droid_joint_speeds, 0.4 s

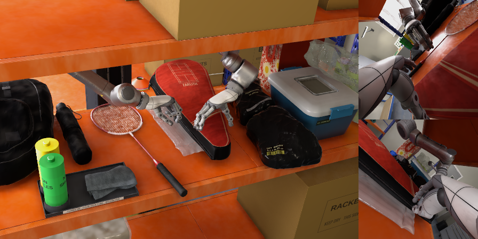R joints 91 84 -119 117 41 17 28, 616 -244 113, 35 33 -88, 29 85 43, 6, tips 17 39 134, 26 62 136, 7 62 135, -11 44 72. L joints 82 12 -48 51 100 -69 -65, 743 -154 115, 17 -21 -96, 30 94 -16, 104, tips 7 23 127, 25 -125 128, 7 -125 128, -11 -125 124. Torso joints 689. Base. Camera 1612 -1269 1064, -57 61 -55, 70 71 5

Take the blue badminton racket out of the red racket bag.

[0.00, 0.00, 0.00, 0.00, 0.00, 0.00, 0.00, 0.94, 0.000, 0.000, 0.000, 0.000, 0.000, 0.000, 0.000, 0.000, 0.000, 0.000, 0.000, 0.000, 0.01, -0.11, 0.08, -0.31, 0.03, 0.00, -0.34, 0.00, 0.001, 0.005, -0.002, 0.000, -0.003, -0.003, 0.000, -0.002, -0.004, 0.000, -0.008, -0.005, 0.000, 0.000, 0.000, 0.000]
